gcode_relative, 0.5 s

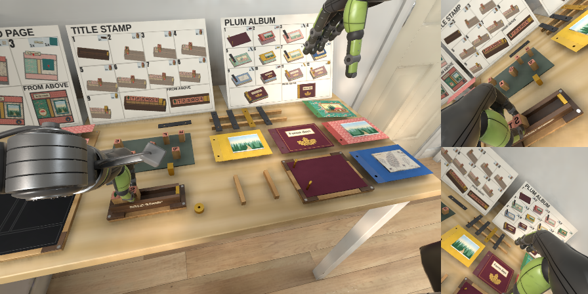R 420 -327 278, 0 0 -100, 100 0 0, 96, tips 15 -12 123, 21 106 124, 4 106 125, -13 107 122, -28 104 102. L 398 81 59, 0 -1 -100, -100 8 0, 7, tips 15 -30 124, 15 -60 126, 7 -45 63, -10 -42 56, -22 -41 51. Base. Camera 101 -25 417, 70 -21 -68, -28 -96 0

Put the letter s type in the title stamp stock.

T2 G91 G1 X-0.4 Y2.8 Z-5.0 A0.0 B0.0 C0.0 S0.0
